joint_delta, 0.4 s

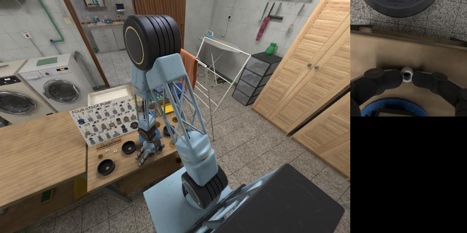R joints -6 29 9 143 -17 13 -61, 418 90 812, -7 -1 -100, -2 100 -1, 12, tips 0 -21 158, 30 124 158, 0 15 160, -30 124 158. Torso joints 480. Base. Camera 8 162 1631, 58 -35 -73, -51 -86 0

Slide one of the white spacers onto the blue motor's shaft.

R531457534501517544484488t500506497i500487510m500493496r500487510
